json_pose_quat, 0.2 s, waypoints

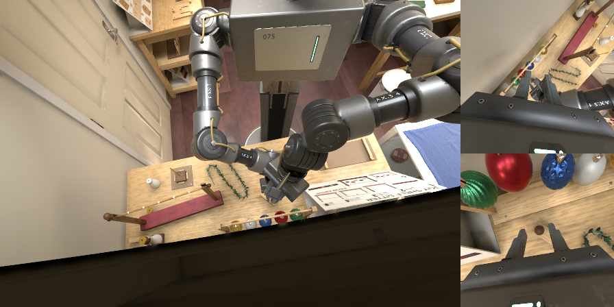R 510 -17 100, 41 8 -91, 18 -98 0, 44. L 569 -37 454, 29 -30 -91, -71 -71 0, 26. Base. Camera 700 -60 1104, -36 -16 -92, -9 99 -14
{"right": {"position": [0.510, -0.017, 0.100], "rotation": [0.019, -0.972, -0.091, -0.214], "gripper": 0.044}, "left": {"position": [0.569, -0.037, 0.454], "rotation": [0.083, 0.902, -0.374, 0.198], "gripper": 0.026}, "base": [0.000, 0.000, 0.000]}

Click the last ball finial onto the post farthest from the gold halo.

{"right": {"position": [0.511, -0.017, 0.089]}}
